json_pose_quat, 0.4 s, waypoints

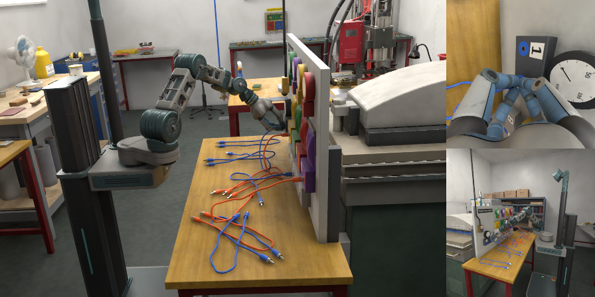R 638 274 948, 69 5 -72, 56 -66 49, 6, tips 0 -16 154, 6 0 159, 0 9 160, -17 0 155. Base. Camera 520 -1463 1522, -8 93 -36, 100 5 -7
{"arm": {"position": [0.638, 0.274, 0.948], "rotation": [0.131, 0.842, 0.390, 0.350], "gripper": 0.006, "thumb": [0.000, -0.016, 0.154], "index": [0.006, 0.000, 0.159], "middle": [0.000, 0.009, 0.160], "ring": [-0.017, 0.000, 0.155]}, "base": [0.000, 0.000, 0.000]}

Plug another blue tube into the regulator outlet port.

{"arm": {"position": [0.640, 0.275, 0.950], "rotation": [0.133, 0.839, 0.385, 0.361], "gripper": 0.000, "thumb": [0.000, 0.017, 0.128], "index": [-0.050, 0.000, 0.092], "middle": [0.000, -0.047, 0.094], "ring": [0.031, 0.000, 0.107]}, "base": [0.001, 0.000, 0.000]}
